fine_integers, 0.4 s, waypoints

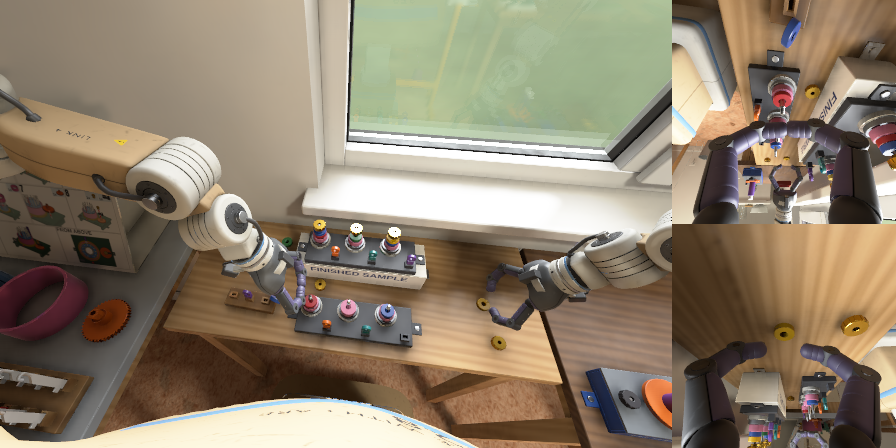R 359 -287 27, 4 40 -91, -99 11 0, 35, tips 0 -26 130, 0 25 131. L 305 95 92, 5 -39 -92, 99 15 0, 0, tips 0 10 125, 0 -4 124. Base. Camera 99 7 583, 61 8 -79, 12 -99 0
35945,-28685,2670,-18751,20839,3982,3496,0,-2634,13011,0,2522,13084,30528,9499,9188,18347,21293,-3829,0,0,988,12487,0,-379,12432,0,0,0

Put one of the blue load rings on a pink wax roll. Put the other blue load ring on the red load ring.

35963,-28649,2747,-18754,20842,3972,3524,0,-2628,13012,0,2583,13074,30462,8272,8275,18491,21080,-3952,41,0,793,12942,0,-451,13045,23,9,-3
